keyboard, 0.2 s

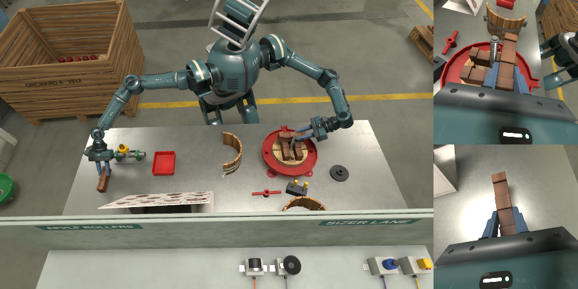R -626 1073 545, 1 74 -67, -100 0 -1, 29. L 351 955 668, -86 52 -1, -1 0 100, 30. Base. Camera 1116, -4 84 55, 100 5 0

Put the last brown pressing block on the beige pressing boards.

R> d9 r24 s3 q1 x29 L> d1 f3 s1 x30
